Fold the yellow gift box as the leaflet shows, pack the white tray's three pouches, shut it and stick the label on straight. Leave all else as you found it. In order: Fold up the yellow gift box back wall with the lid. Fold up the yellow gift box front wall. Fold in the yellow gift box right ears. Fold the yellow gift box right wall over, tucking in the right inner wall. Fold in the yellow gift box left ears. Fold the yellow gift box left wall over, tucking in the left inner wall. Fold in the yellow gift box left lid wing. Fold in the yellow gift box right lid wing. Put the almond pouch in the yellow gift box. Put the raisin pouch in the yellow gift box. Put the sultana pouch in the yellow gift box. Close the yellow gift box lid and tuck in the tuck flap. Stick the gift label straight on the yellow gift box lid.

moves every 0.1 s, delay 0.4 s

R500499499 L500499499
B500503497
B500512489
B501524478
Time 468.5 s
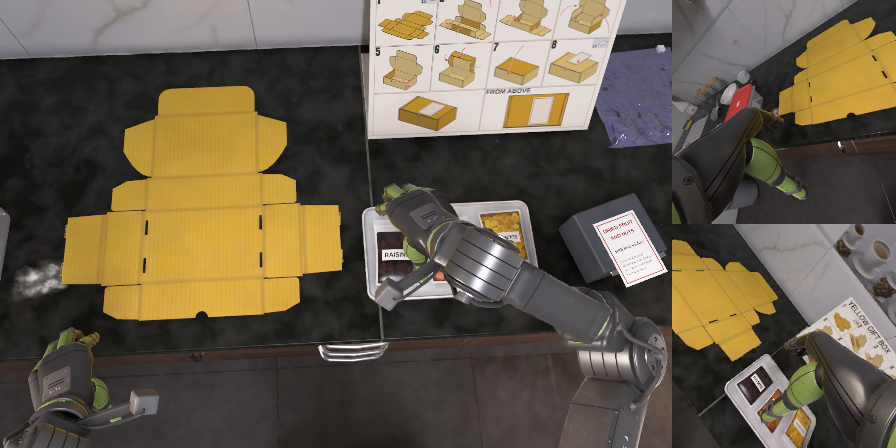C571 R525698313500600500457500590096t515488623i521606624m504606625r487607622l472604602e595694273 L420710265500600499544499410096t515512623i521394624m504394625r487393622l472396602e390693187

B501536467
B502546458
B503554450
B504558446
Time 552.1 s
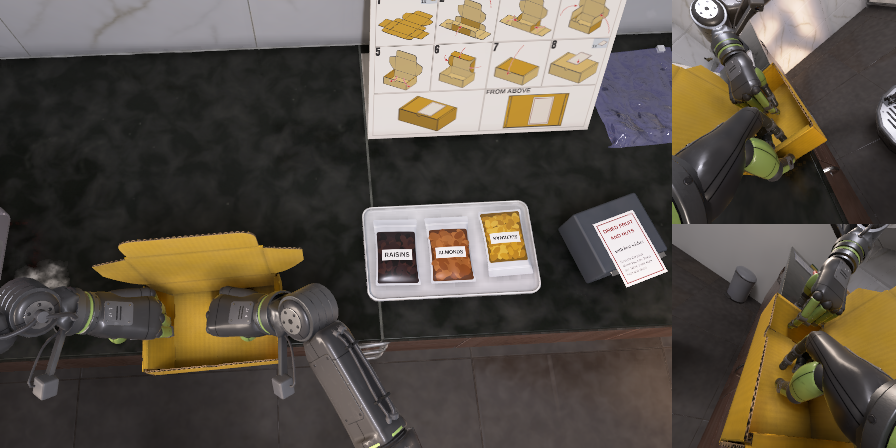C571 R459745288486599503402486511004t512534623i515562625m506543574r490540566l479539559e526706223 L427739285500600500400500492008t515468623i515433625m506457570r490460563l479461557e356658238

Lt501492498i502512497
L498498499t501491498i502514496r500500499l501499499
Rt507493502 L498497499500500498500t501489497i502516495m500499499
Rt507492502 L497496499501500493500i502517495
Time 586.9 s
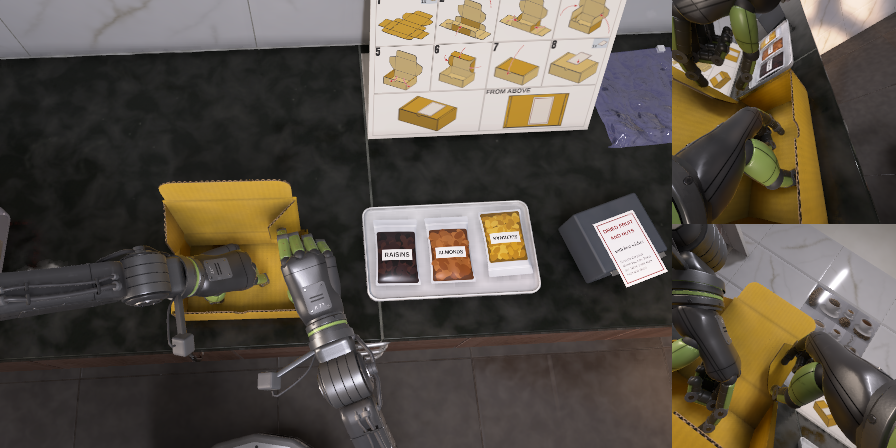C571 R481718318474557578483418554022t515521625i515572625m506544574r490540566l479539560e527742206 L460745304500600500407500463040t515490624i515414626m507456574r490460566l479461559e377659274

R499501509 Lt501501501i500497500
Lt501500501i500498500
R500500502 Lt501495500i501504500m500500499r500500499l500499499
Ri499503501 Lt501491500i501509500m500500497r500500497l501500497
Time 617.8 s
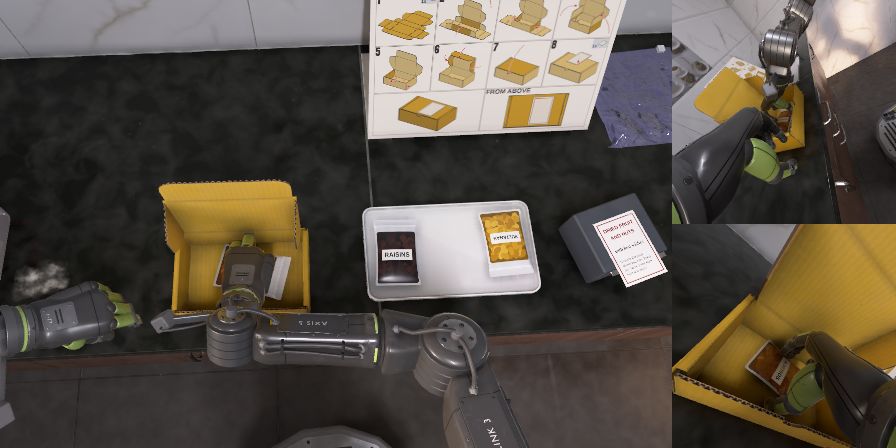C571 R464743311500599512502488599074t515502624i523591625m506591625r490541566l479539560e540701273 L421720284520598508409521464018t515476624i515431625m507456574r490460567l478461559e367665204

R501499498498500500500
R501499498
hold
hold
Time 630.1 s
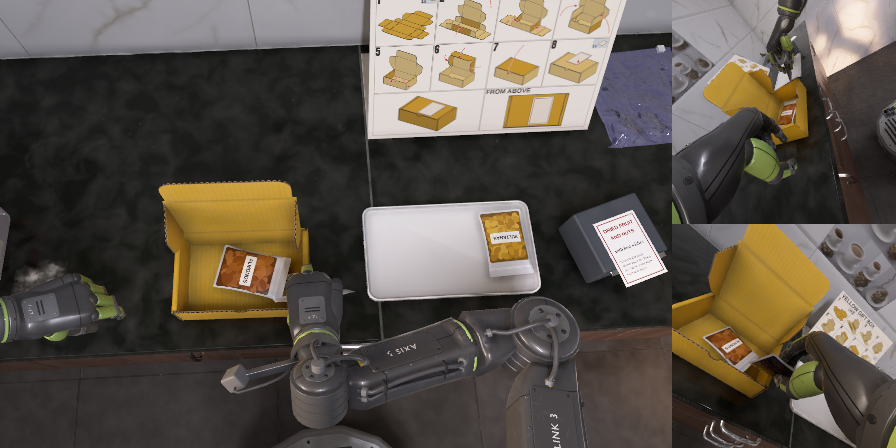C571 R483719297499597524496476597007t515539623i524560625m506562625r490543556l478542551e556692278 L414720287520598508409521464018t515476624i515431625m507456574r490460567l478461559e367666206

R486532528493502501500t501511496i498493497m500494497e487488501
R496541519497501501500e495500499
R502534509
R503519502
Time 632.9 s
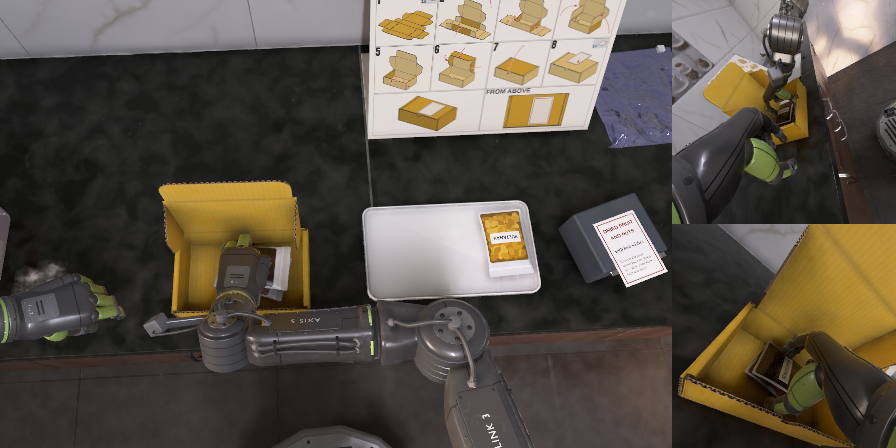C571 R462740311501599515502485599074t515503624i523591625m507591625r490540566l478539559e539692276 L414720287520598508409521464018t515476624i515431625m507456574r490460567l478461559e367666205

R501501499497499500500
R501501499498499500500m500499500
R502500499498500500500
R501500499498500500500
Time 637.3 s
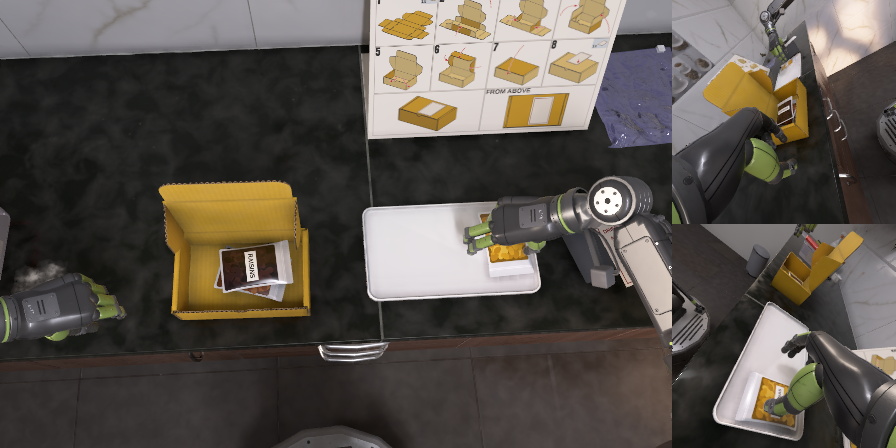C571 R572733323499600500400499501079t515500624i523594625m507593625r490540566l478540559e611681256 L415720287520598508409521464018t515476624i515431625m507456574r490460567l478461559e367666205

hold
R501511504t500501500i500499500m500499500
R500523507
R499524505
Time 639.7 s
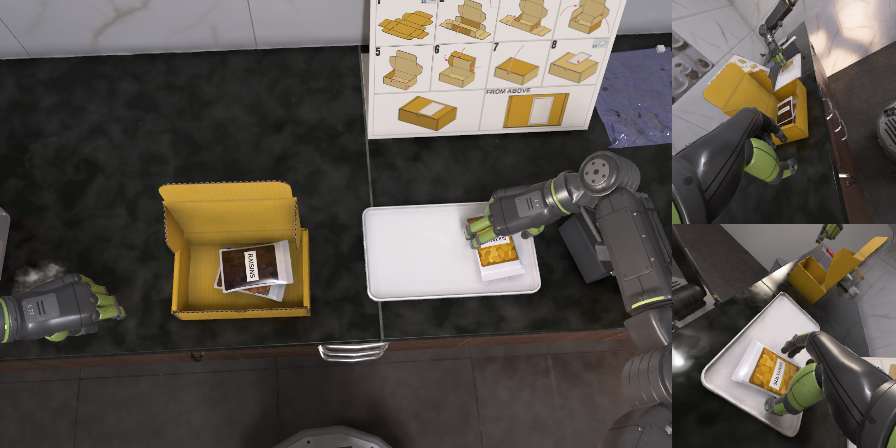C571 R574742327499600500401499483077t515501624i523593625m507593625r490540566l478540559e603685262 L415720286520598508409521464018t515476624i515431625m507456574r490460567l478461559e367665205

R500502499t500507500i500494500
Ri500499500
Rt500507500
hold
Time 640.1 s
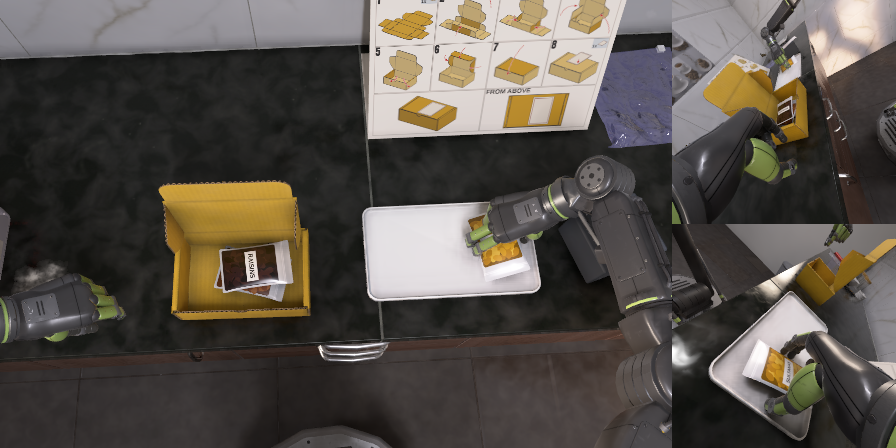C571 R574745326499600500402499482071t515502624i524587625m507591625r490540566l478540559e603686262 L415720286520598508409521464018t515476624i515431625m507456574r490460567l478461559e367665205

Rt500507500
Rt500507500
Rt500502500i500499500
R499501499500500502500t500507500i499496500m500497500r500500499
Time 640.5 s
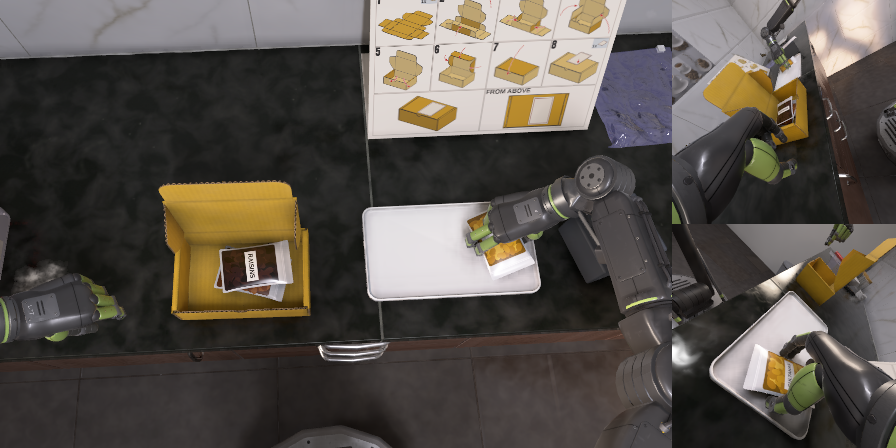C571 R575745326500600500402500482069t515505624i524586625m507592625r490540566l478540559e603686262 L415720286520598508409521464018t515476624i515431625m507456574r490460567l478461559e367665206

R500501499500500503500t500509500i499495500m499496500r500500497l501500498
R500501499499500503500t500510500i499495500m500495500
R500501499499500503500t500510500i500495500m500496500r500500497l500500497
R499501499t501509500m500497500r500501498
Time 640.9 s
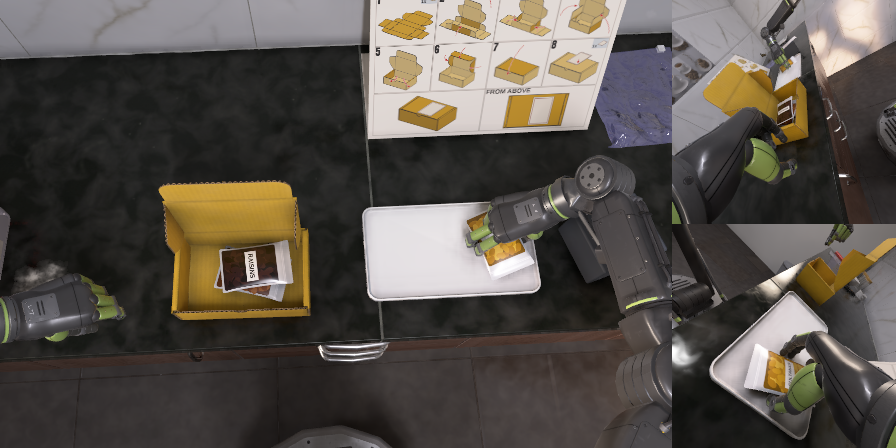C571 R575745326499600500402499482067t515506624i524586625m507591625r490540566l478540559e603686262 L415720286520598508409521464018t515476624i515431625m507456574r490460567l478461559e367665206

R499501498499500503500t500509500i500496500m500497500r500501498
R499500498499500504500t500508500i500496500m500497500r500501498l500501499
Rt500509500i500495500m500496500l501501499
R500500499500500503500t501509500i500494500m500496500r500501498l501501498
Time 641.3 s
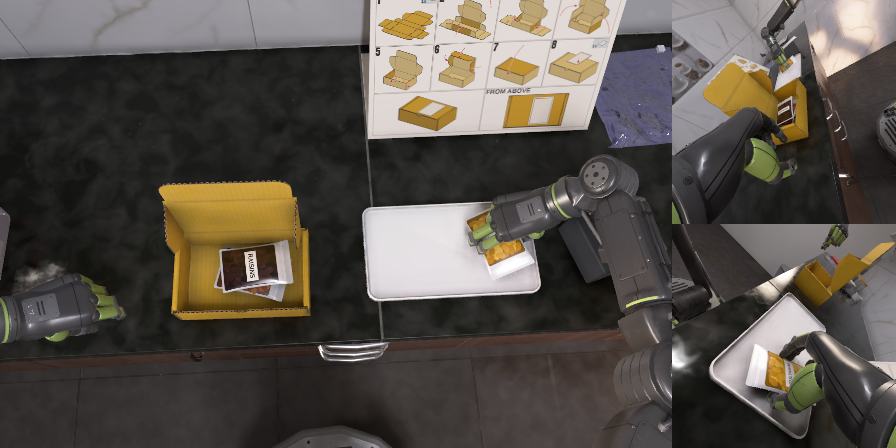C571 R575744326496600499402496482056t515512624i523581625m506585625r490540562l478540556e602686262 L415720286520598508409521464018t515476624i515431625m507456574r490460567l478461559e367665206

Rt501509499i500493499m500495499r500501498
R500500499499500502500t501509499i499493499m500495499l500500498
R501500498499500502500t500508499i499493499m500495499r500501498
R501499499500500503500t500508499i499493499m500495499l500500499
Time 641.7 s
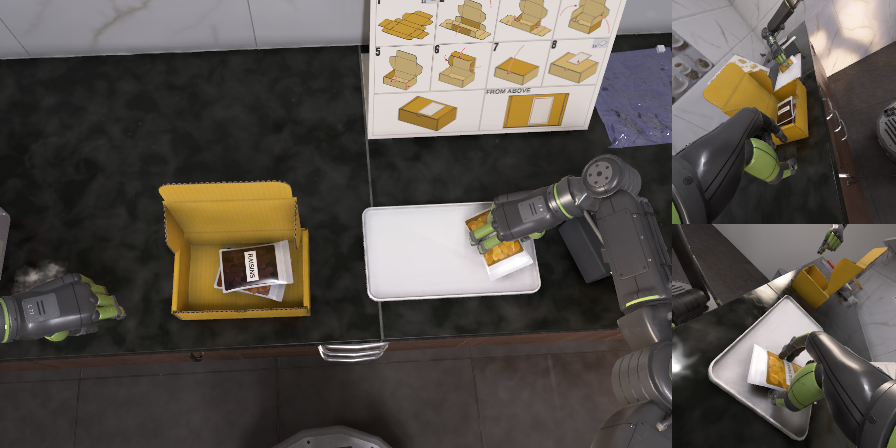C571 R574744326492600499402492482048t515517624i524578625m506583625r490541560l479541555e602687263 L415720286520598508409521464018t515476624i515431625m507456574r490460567l478461559e367665206

R501499499500500502500t500509499i500492499m500494499
R500499499499500502500t501509499i500492499r499500499l500501499
Rt501510499i499491499m499494500
R500499499i499491499m499494500r500501498l500501499
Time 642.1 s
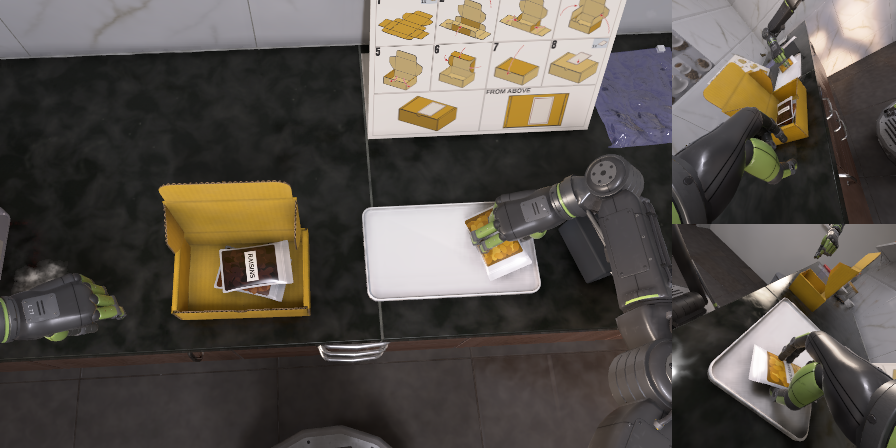C571 R575744326488599498402488482041t515522623i523575625m507579624r490542558l479541553e601687263 L415720287520598508409521464018t515476624i515431625m507456574r490460567l478461559e367665205

R500498499500500500500t500509499
R500498499t500509499i499491499m500494499l500500499
R501498499500500500500
R501498499t500508498i499490498m500495499
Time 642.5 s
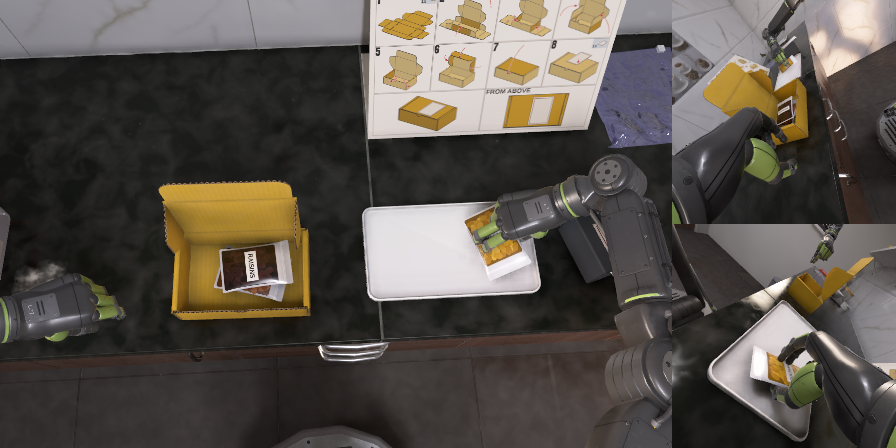C571 R574743326486599497403486482033t516526623i523572625m506576625r490543557l478542552e600687264 L415720286520598508409521464018t515476624i515431625m507456574r490460567l478461559e367665205

R501498499500500500500
R501498499t500505499i500492499m500497500
R501498499500500501500m500498500
R500497499t500504500m500498500
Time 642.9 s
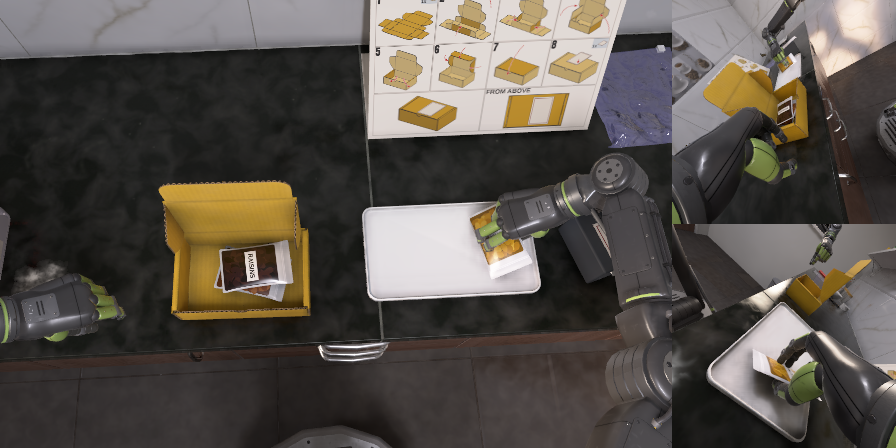C571 R574742326485599497403485482019t515533622i523566624m506570624r490543556l478542551e600687264 L414720286520598508409521464018t515476624i515431625m507456574r490460567l478461559e367665205

R500497498t500505499i500494499m500497500
R501496499t500505499i499494499
R501496499t501506499i499494499m500497500
R500496499500500501500i499494499
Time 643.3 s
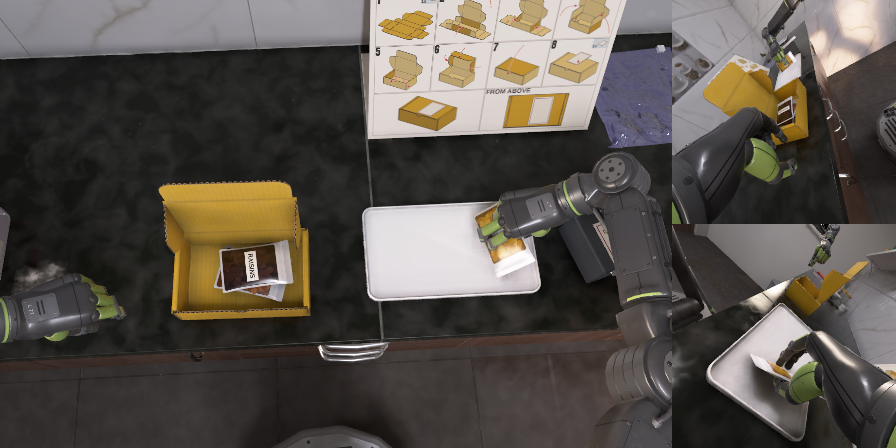C571 R574741326484599497403484482015t515535622i523563624m506567623r490543556l478542551e600687264 L415720287520598508409521464018t515476624i515431625m507456574r490460567l478461559e367665205

R500496499t501507498i500494498m500497499
R500496499t501507498i499493498m500497499
Rt501508498i499493498
R500498499
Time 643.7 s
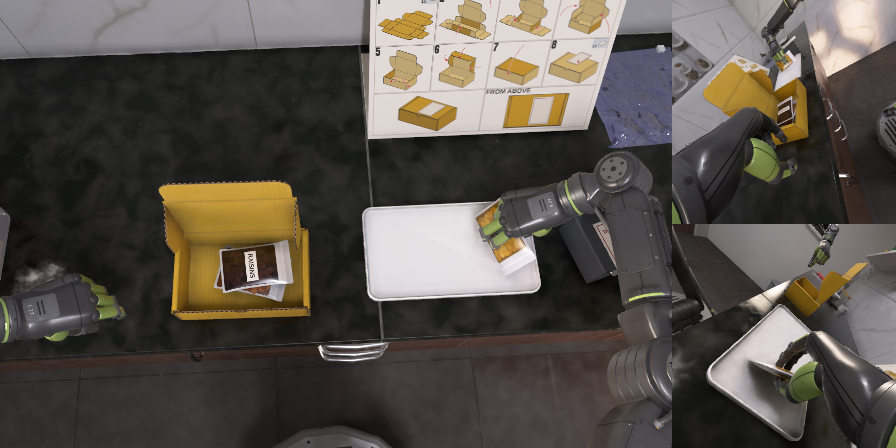C571 R575740326484599497403483482011t515536623i523561625m506564624r490543556l478542551e601686263 L415720287520598508409521464018t515476624i515431625m507456574r490460567l478461559e367665205

Ri499493498m500498500
Rm500497500
Rt502508498i499492498
Rt502509497
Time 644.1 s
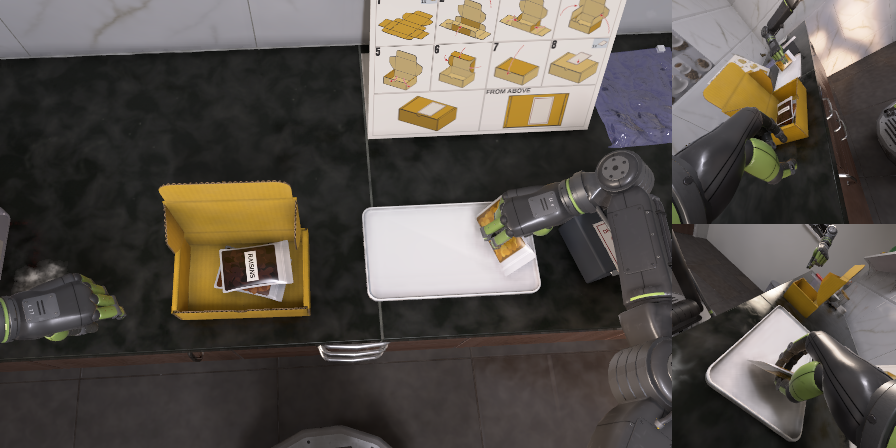C571 R575739326483599497403483482010t514537623i523560625m506563623r490543556l478542551e601686263 L415720287520598508409521464018t515476624i515431625m507456574r490460567l478461559e367665205

Rt502510497m500497499
R499499498
hold
hold
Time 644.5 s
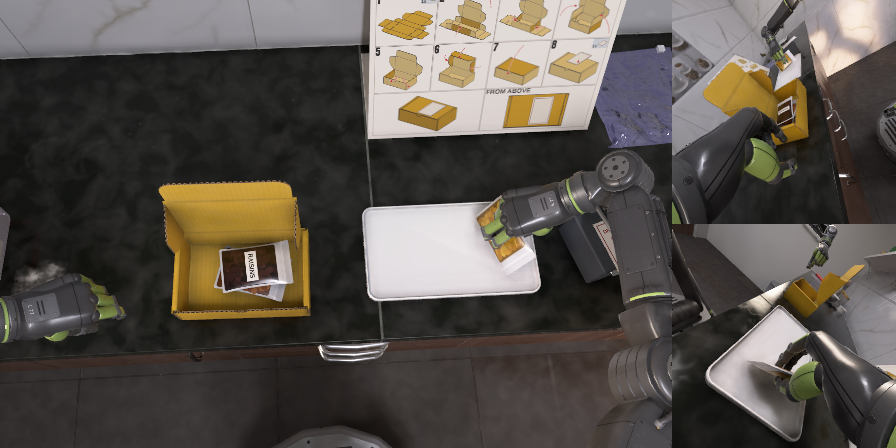C571 R575739326483599497403483482009t515536623i523559625m506562624r490543556l478542551e601686263 L415720287520598508409521464018t515476624i515431625m507456574r490460567l478461559e367665205

hold
R500485499500500499500
R500471498500501498500e510484496
R496472495501506498500e519488487
R491481490500512499500i499492497m500497499e524496479
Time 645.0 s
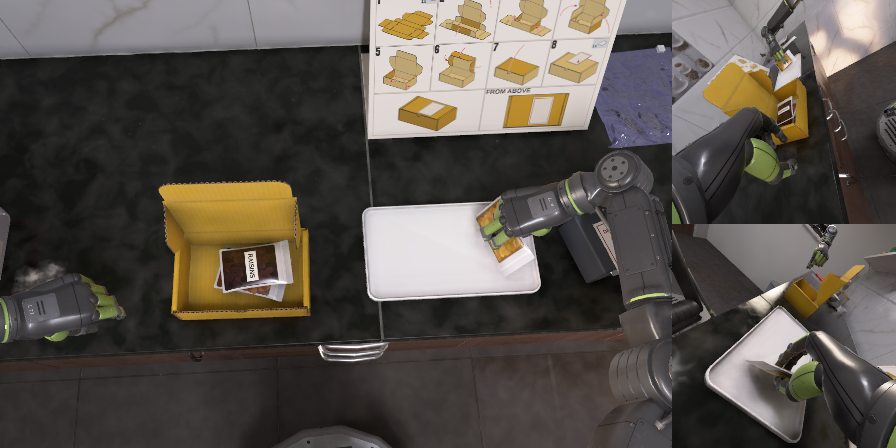C571 R574739326483599497403483482009t515536623i523559625m506562624r490543556l478542551e601686263 L415720287520598508409521464018t515476624i515431625m507456574r490460567l478461559e367665205

R488487486500516500500e527497474
R486491485500518501500
R485492484500519501500
R485492485500519501500
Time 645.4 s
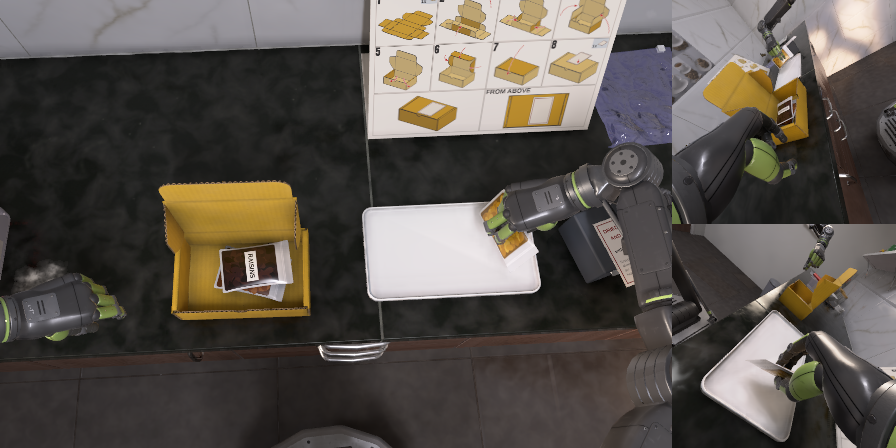C571 R572730325486599499401486491009t515537623i523559625m506562624r490543556l478542551e609682258 L415720287520598508409521464018t515476624i515431625m507456574r490460567l478461559e367665205

R485492485500519502500
R485492484500519502500
R485493484500519501500
R484493484500519501500
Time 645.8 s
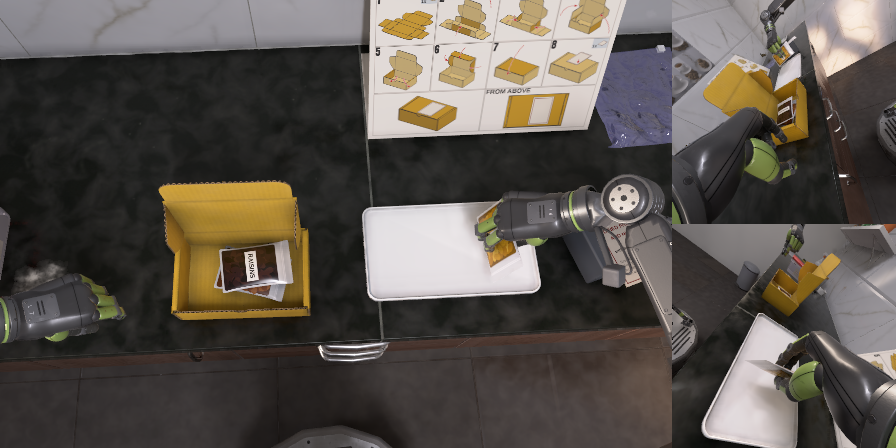C571 R567726319486599502402486515008t515537623i524558625m506562624r490543556l478542551e619680246 L415720286520598508409521464018t515476624i515431625m507456574r490460567l478461559e367665205

R481493485501519501500
R476494486501519501500
R469496486500519501500
R463497487500519501500
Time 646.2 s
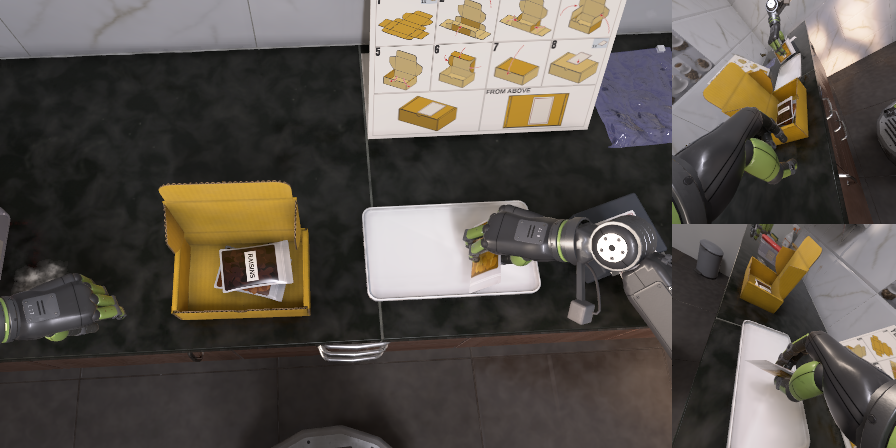C571 R559723312486599507412484545008t515537623i524558625m506562624r490543556l478542551e625676236 L415720286520598508409521464018t515476624i515431625m507456574r490460567l478461559e367665206

R459497487500519501500
R458497487501519501500
R458497488501519501500t503510497m499496498e478513533
R459497489501520500500
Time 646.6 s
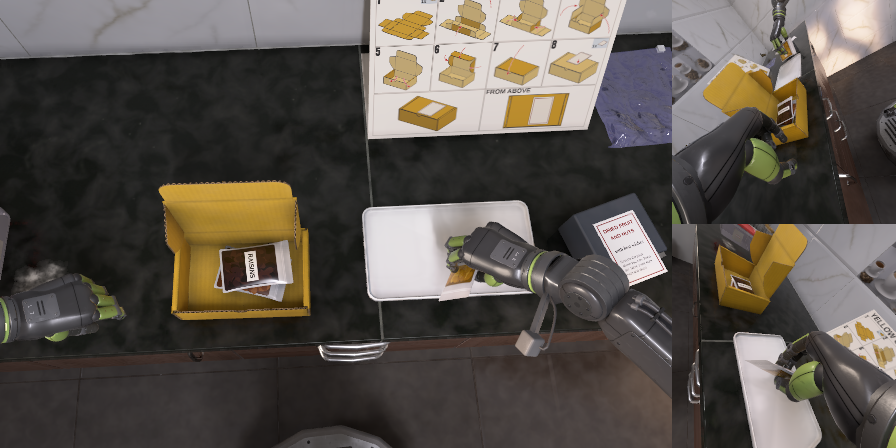C571 R548722307488599512426483565008t515537623i524558625m506562624r490543556l478542551e626676235 L415720286520598508409521464018t515476624i515431625m507456574r490460567l478461559e367665206

R459497488501520500500
R459497488501520501500
R458496488501519501500
R457497488501519500500
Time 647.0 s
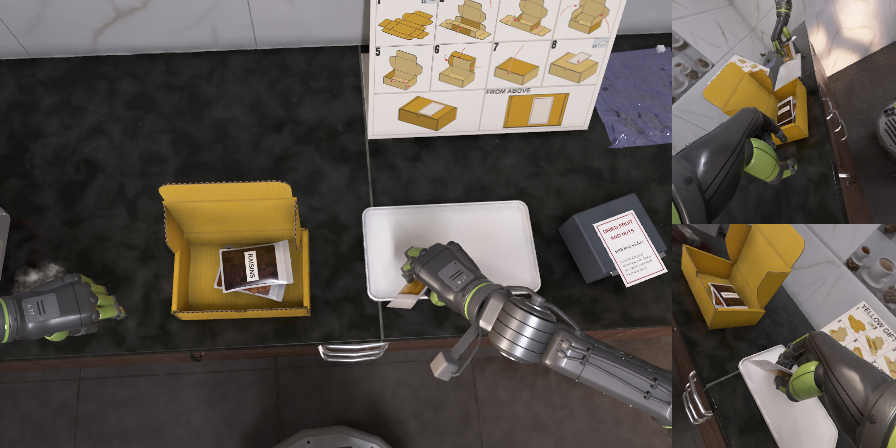C571 R528721302491598516450482585008t515537623i524559625m506561623r490543556l478542551e617681249 L415720286520598508409521464018t515476624i515431625m507456574r490460567l478461559e367666206

R453498491501516500500e428512537
R448499494502513500500e426507530
R446499496502512500500
R445499497502511500500
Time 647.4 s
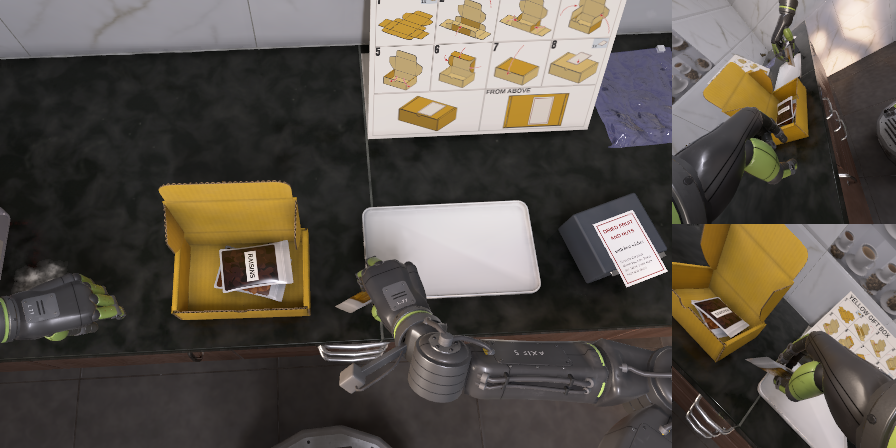C571 R511720298494598520473480594008t516537623i524559625m505561623r490543556l478542551e593691267 L414720287520598508409521464018t515476624i515431625m507456574r490460567l478461559e367666206

R448501506503509500500
R452502517504507500500
R462505530501505500500t501510497i498492497m500498499e461493500
R473509540497504500500e474491500
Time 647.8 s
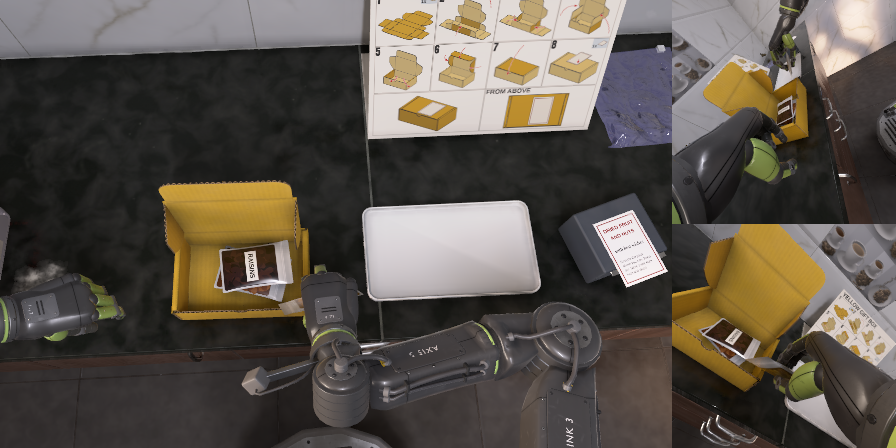C571 R488720296498597523493477597008t516537623i524559625m505561623r490543556l478542551e561694277 L414720287520598508409521464018t515476624i515431625m507456574r490460567l478461559e367666206

R485520539496503501500
R493530531497501501500
R498529518
R501519506500500501500
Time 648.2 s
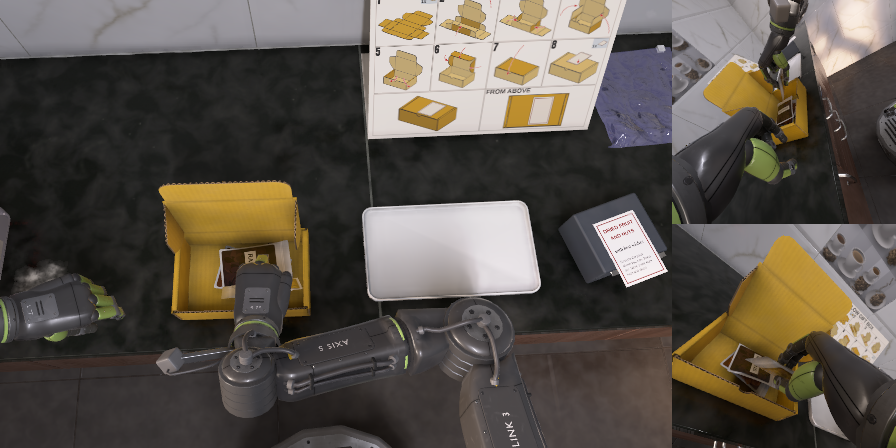C571 R468723308502597524504476597008t515537623i523559625m505561623r490543556l478542551e542692277 L414720286520598508409521464018t515476624i515431625m507456574r490460567l478461559e367666206

R502508500
R502502500
R502500500
hold
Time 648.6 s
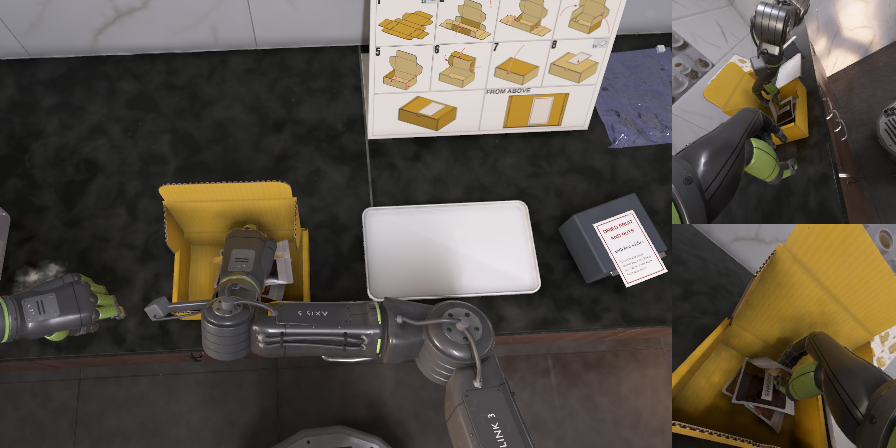C571 R465733317502598521505479598008t515537623i523559625m505561623r490543556l478542551e540696275 L414720287520598508409521464018t515476624i515431625m507456574r490460567l478461559e367665205

hold
hold
R502499499
R503499500
